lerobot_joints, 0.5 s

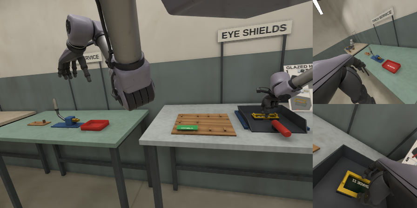R joints -39 49 87 -1 -32 94, 254 -625 25, 6 5 -100, 59 -81 -1, 25, tips 14 19 124, 23 74 125, 5 45 63, -12 43 56, -28 40 51. L joints 24 -13 111 -25 -87 21, 574 244 332, 23 -8 -97, -87 -46 -17, 96, tips 15 12 123, 26 -105 124, 5 -106 125, -16 -106 122, -40 -102 103. Torso joints 619. Base. Camera -197 295 371, 85 -45 -26, -49 -87 -10
{"right_j1.pos": -39.3, "right_j2.pos": 49.4, "right_j3.pos": 86.8, "right_j4.pos": -1.1, "right_j5.pos": -31.8, "right_j6.pos": 93.7, "right_grip.pos": 26, "right_thumb_x.pos": 14.1, "right_thumb_y.pos": 19.3, "right_thumb_z.pos": 124.1, "right_index_x.pos": 22.9, "right_index_y.pos": 74.0, "right_index_z.pos": 125.2, "right_middle_x.pos": 5.0, "right_middle_y.pos": 45.1, "right_middle_z.pos": 63.1, "right_ring_x.pos": -11.8, "right_ring_y.pos": 42.7, "right_ring_z.pos": 55.7, "right_little_x.pos": -27.7, "right_little_y.pos": 39.8, "right_little_z.pos": 51.0, "left_j1.pos": 24.0, "left_j2.pos": -13.2, "left_j3.pos": 111.0, "left_j4.pos": -24.7, "left_j5.pos": -87.0, "left_j6.pos": 21.0, "left_grip.pos": 100, "left_thumb_x.pos": 15.0, "left_thumb_y.pos": 12.0, "left_thumb_z.pos": 123.1, "left_index_x.pos": 25.9, "left_index_y.pos": -105.4, "left_index_z.pos": 124.4, "left_middle_x.pos": 5.0, "left_middle_y.pos": -106.2, "left_middle_z.pos": 125.3, "left_ring_x.pos": -16.1, "left_ring_y.pos": -106.3, "left_ring_z.pos": 121.7, "left_little_x.pos": -39.7, "left_little_y.pos": -102.0, "left_little_z.pos": 103.2, "t1.pos": 618.9, "forward.pos": 0.0, "left.pos": 0.0, "turn_left.pos": 0.0}

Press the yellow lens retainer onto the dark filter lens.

{"right_j1.pos": -39.3, "right_j2.pos": 49.3, "right_j3.pos": 86.7, "right_j4.pos": -1.2, "right_j5.pos": -31.8, "right_j6.pos": 93.7, "right_grip.pos": 33, "right_thumb_x.pos": 15.2, "right_thumb_y.pos": 13.9, "right_thumb_z.pos": 124.3, "right_index_x.pos": 23.0, "right_index_y.pos": 79.9, "right_index_z.pos": 125.3, "right_middle_x.pos": 5.0, "right_middle_y.pos": 43.0, "right_middle_z.pos": 74.3, "right_ring_x.pos": -11.5, "right_ring_y.pos": 40.0, "right_ring_z.pos": 65.6, "right_little_x.pos": -27.3, "right_little_y.pos": 37.4, "right_little_z.pos": 59.3, "left_j1.pos": 24.0, "left_j2.pos": -13.2, "left_j3.pos": 111.0, "left_j4.pos": -24.7, "left_j5.pos": -87.0, "left_j6.pos": 21.0, "left_grip.pos": 100, "left_thumb_x.pos": 15.0, "left_thumb_y.pos": 11.9, "left_thumb_z.pos": 123.1, "left_index_x.pos": 25.9, "left_index_y.pos": -105.4, "left_index_z.pos": 124.4, "left_middle_x.pos": 5.0, "left_middle_y.pos": -106.2, "left_middle_z.pos": 125.3, "left_ring_x.pos": -16.1, "left_ring_y.pos": -106.3, "left_ring_z.pos": 121.7, "left_little_x.pos": -39.7, "left_little_y.pos": -102.0, "left_little_z.pos": 103.2, "t1.pos": 618.8, "forward.pos": -0.1, "left.pos": -0.1, "turn_left.pos": 0.0}
